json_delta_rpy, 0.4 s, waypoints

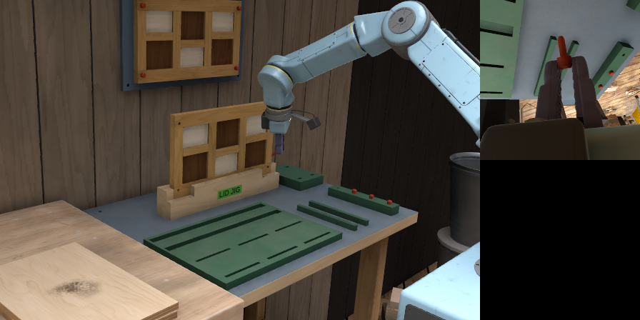R 699 -71 148, 8 -21 -97, 52 -82 22, 11. Base. Camera -202 987 511, 67 -68 -28, -70 -71 5

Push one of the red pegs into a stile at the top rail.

{"arm": {"position": {"x": 25.7, "y": 113.5, "z": 46.1}, "rotation": {"roll": 15.8, "pitch": -19.9, "yaw": -15.3}, "grip": 0.00}, "base": {"forward": 0.0, "left": -0.1, "turn_left": 0.0}}
